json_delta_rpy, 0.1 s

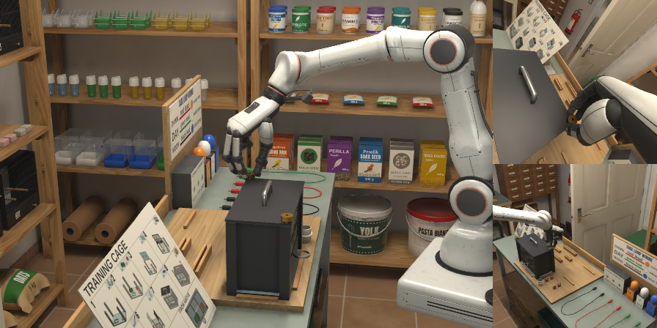R 617 129 242, -2 0 -100, 58 81 -1, 15, tips 21 48 176, 34 85 177, 8 85 177, -14 60 80, -31 59 73. Base. Camera -323 1701 889, 49 -81 -32, -86 -52 -1

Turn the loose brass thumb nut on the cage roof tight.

{"arm": {"position": {"x": -0.4, "y": 0.2, "z": 0.0}, "rotation": {"roll": -0.2, "pitch": 0.2, "yaw": -6.6}, "grip": 0.01}}
